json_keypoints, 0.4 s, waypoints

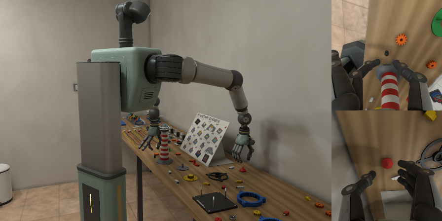R 638 -331 80, -1 -1 -100, -87 50 0, 51, tips 0 -35 145, 23 34 147, 0 34 147, -23 33 147. L 513 239 72, 0 0 -100, 94 -33 0, 28, tips 0 23 145, 23 -102 129, 0 -23 146, -23 -100 131. Base. Camera -830 -944 602, 77 62 -15, 63 -78 -1
{"right": {"points": [638.5, -329.5, 200.5, 668.4, -348.4, 80.5, 607.2, -312.9, 80.5], "thumb": [0.0, -34.8, 145.2], "index": [23.0, 33.5, 147.0], "middle": [0.0, 33.6, 147.1], "ring": [-23.0, 33.2, 146.6]}, "left": {"points": [513.2, 238.8, 192.1, 535.7, 230.6, 72.0, 490.2, 246.6, 72.1], "thumb": [0.0, 23.4, 145.1], "index": [23.0, -102.2, 129.5], "middle": [0.0, -22.5, 146.3], "ring": [-23.0, -100.4, 131.2]}, "base": [0.0, 0.0, 0.000]}

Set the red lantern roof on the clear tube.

{"right": {"points": [640.3, -328.7, 138.7, 671.0, -348.0, 18.7, 608.4, -311.7, 18.7], "thumb": [0.0, -35.7, 145.3], "index": [23.0, 34.2, 147.1], "middle": [0.0, 34.4, 147.1], "ring": [-23.0, 34.2, 147.2]}, "left": {"points": [512.7, 239.7, 141.3, 533.8, 231.9, 21.2, 490.8, 247.0, 21.4], "thumb": [0.0, 22.4, 145.1], "index": [23.0, -101.8, 129.7], "middle": [0.0, -21.5, 146.3], "ring": [-23.0, -102.5, 128.8]}}
